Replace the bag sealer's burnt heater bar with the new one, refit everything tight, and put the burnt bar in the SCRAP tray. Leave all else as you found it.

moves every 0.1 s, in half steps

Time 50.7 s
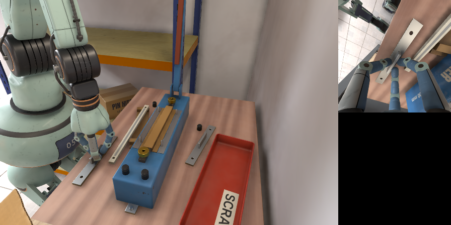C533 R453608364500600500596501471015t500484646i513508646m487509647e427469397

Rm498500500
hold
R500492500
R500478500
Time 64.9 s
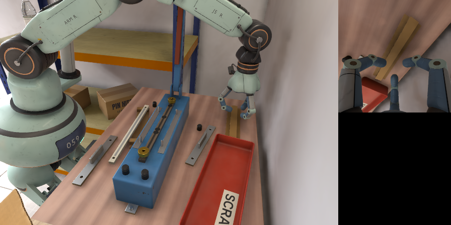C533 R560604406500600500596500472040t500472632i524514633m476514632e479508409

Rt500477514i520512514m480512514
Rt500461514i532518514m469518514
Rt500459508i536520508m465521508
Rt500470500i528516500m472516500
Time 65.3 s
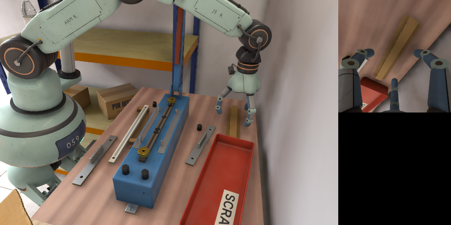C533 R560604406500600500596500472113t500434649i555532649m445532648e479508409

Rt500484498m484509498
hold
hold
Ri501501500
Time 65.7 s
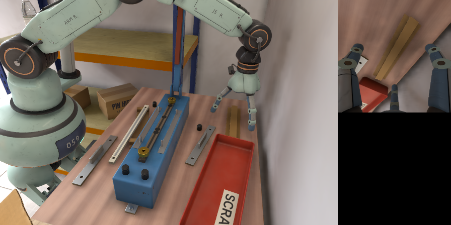C533 R560604406500600500596500472142t500418647i570540647m429540646e479508409

Rt500509500i493496500m507496500
Rt500522505i480489505m520489505
Rt500528505i473485505m528484505
Rt500526503i474485503m526485503
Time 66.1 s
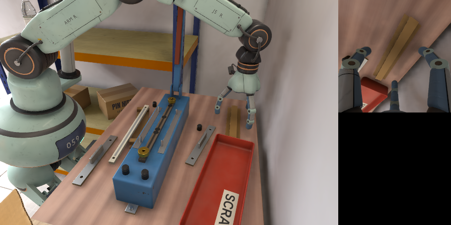C533 R560604406500600500596500472108t500438651i554531651m447531650e479508409

Rt500518500i482489499m519489499
Rt500512498i488493497m512493497
Rt500511496i491495496m509495496
Rt500510496i493496497
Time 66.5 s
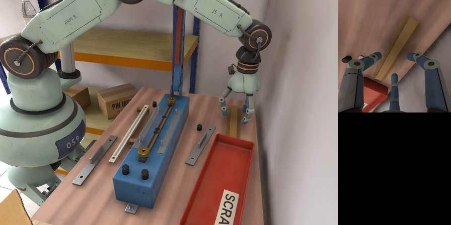C533 R560604406500600500596500472062t500460650i533519649m467519648e479508409

hold
hold
R500474500500502500500t500505500i496498500m504498500
R498448501500506500500t500506500i495497500m505497500
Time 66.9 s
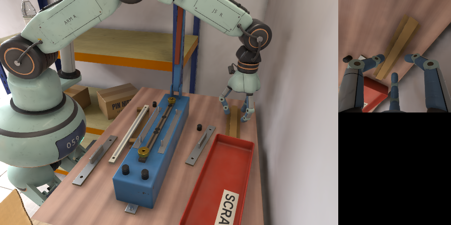C533 R560602406500600500596500471051t500467647i529517647m471517647e478507409

R497434499500518500500t500506500i495497500m505497500
R494432496500530500500t500505500i495497500m505497500
R485436486501536502500t500505498i495497498m505497498
R474442477501538502500t500514494i483490492m517490492
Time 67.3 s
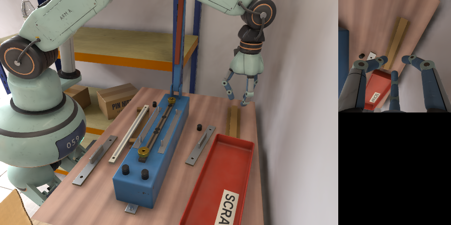C533 R558588405500600500588500453036t500474647i522513647m477513647e474500408

R460460467500536500500t500501500i499499500m501499500
R451476459500536500500i504502502
R447488454500538500500
R447498452501538502500t500497501
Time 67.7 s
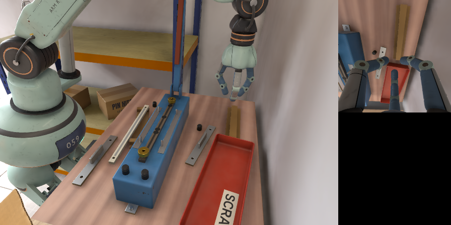C533 R548581397501600500572500430032t500476646i520512646m479512646e465491405

R445500453501536502500
R445500453498536501500
R445500453498536501500
R447500454500536500500
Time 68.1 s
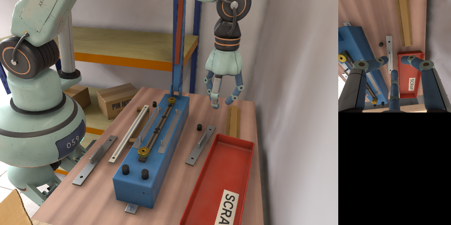C533 R537582388500600500553499415034t500475647i522512646m478512646e457484402

R447500452501538502500
R445500453501538502500
R445500455500536500500
R445500453500536500500
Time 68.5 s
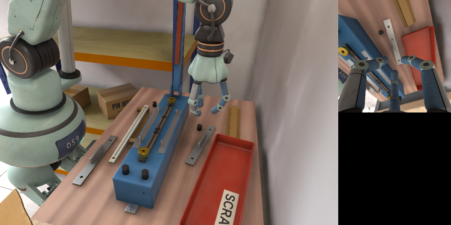C533 R524582376500600500524500403034t500475647i522512646m478512646e449479399

R447500452499536503500
R447500454499536503500
R447500454500536500500
R445500453500538500500
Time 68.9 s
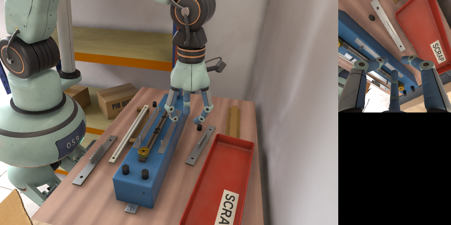C533 R513582368500600500500500400034t500475647i522512646m478512646e442475397

R445500453498538501500
R447500454499536503500
R447500452501536502500
R445500453500536500500
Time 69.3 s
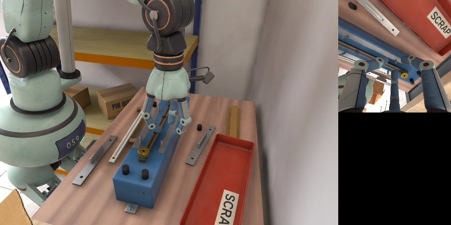C533 R499582356500600500468500405034t500475647i522512646m478512646e437473396

R445502455500536500500
R448508456498536501500
R458522463498530501500
R473534475501522502500
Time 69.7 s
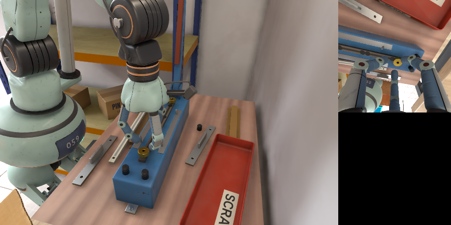C533 R489583348501600500447500415034t500475647i522512646m478512646e433472394

R487534487501512502500
R497526497
R501514502
R501506502
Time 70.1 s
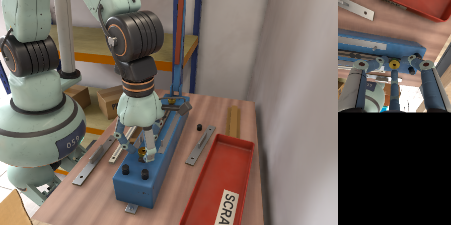C533 R487589345500600500441500420034t500475647i522512646m478512646e436473392

hold
hold
hold
R499500498500506500500t500506498i493496497m508496497
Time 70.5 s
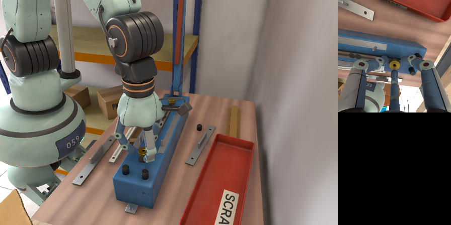C533 R487590345500600500440500420034t500475647i521512646m478512646e436473392

R499500498500542500500t500502500i498499500m502499500
R500500500500580500500t500508497i490495496m510494496
R500500500500596500500t500499501i502501501m498501501
R500500500500598500500
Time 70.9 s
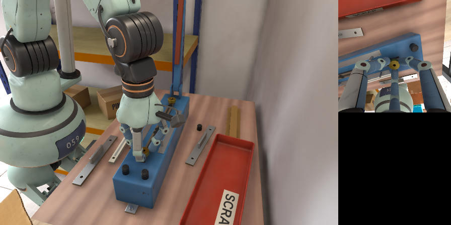C533 R487590345500600500410500457023t500480645i516509645m483510645e436473392

R500500500500600500500t500497502i504503503m496502502
R500500500500600500500i502501501
R500500500500600500500t500499500
R500500500500592500500
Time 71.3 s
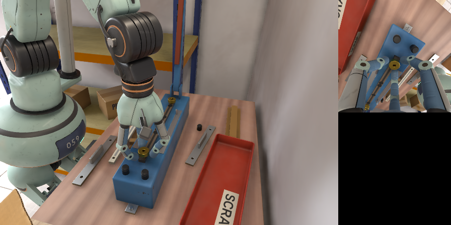C533 R487590345500600500405500530031t500477647i520512647m480512647e435473392

R500500500500558500500
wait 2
R500500500500500500500
hold
Rt500505500i496498500m505497500
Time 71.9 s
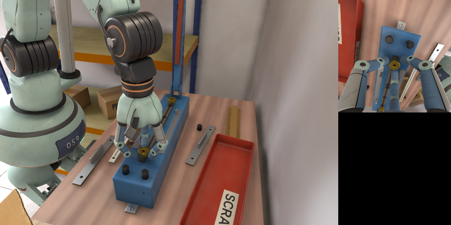C533 R486590345500600500416500554031t500477647i520511646m480512647e435473392

R501498502
Rt500505500i496498500m505497499
Rt500503500i496498500m501499499
Rt500504498i496498498m505497497
Rt500512494i487492492m515491492
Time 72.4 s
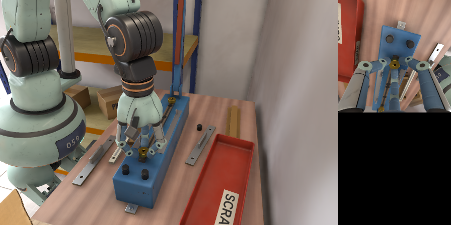C533 R487589345500600500416500554022t500481647i516509647m484510647e435473392

R500500500500496500500t500515492i482490489m520488489
R500500500500482500500i483490490
R500498500500468500500m518490490
R500498500500456500500
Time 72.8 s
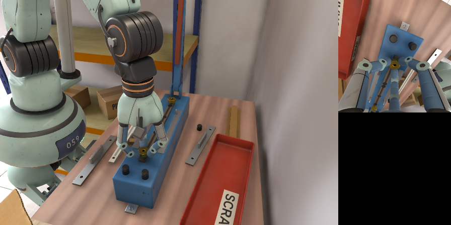C533 R487590345500600500409500543020t500482646i515509646m484509646e435473392

R500498500500450500500
R500498500500444500500
R500498500500436500500
R500498500500418500500
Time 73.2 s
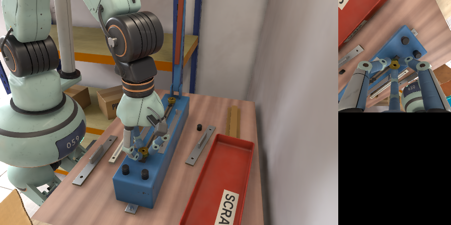C533 R487589345500600500400500493020t500482646i515509646m484509646e435473392

R500500500500400500500
R500500500500394500500t500515493i483489490m520489489
R500498500500390500500t500517492i480488488m522488487
R500498500499390498500t500519491i478486486m524487485
